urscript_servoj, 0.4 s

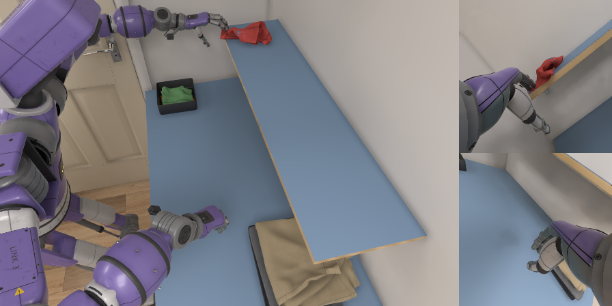R joints 111 80 -109 125 66 -37 27, 421 -236 923, -4 8 -100, 87 49 0, 28, tips 15 25 124, 21 68 125, 4 68 125, -12 69 122. L joints 77 82 -58 77 140 -14 -61, 609 521 1079, 65 -2 -76, -75 14 -64, 91, tips 15 6 124, 21 -100 125, 4 -100 125, -13 -100 122. Torso joints 452. Base. Camera 416 -625 1700, 13 64 -76, 97 -23 -3
servoj([1.9429, 1.4027, -1.8979, 2.1893, 1.1461, -0.6455, 0.4626]) # right
rq_move(180) # right
set_thumb([0.015, 0.025, 0.124]) # right
set_index([0.021, 0.068, 0.125]) # right
set_middle([0.004, 0.068, 0.125]) # right
set_ring([-0.012, 0.069, 0.122]) # right
servoj([1.3503, 1.4257, -1.0124, 1.3503, 2.4495, -0.2419, -1.0576]) # left
rq_move(14) # left
set_thumb([0.015, 0.006, 0.124]) # left
set_index([0.021, -0.100, 0.125]) # left
set_middle([0.004, -0.100, 0.125]) # left
set_ring([-0.013, -0.100, 0.122]) # left
set_torso([0.452])
set_base([0.000, 0.000, 0.0000])

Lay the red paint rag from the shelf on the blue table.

servoj([1.9432, 1.4023, -1.8976, 2.1896, 1.1457, -0.6464, 0.4634]) # right
rq_move(181) # right
servoj([1.2817, 1.4831, -0.9801, 1.4231, 2.5275, -0.2103, -1.1068]) # left
rq_move(18) # left
set_index([0.021, -0.097, 0.126]) # left
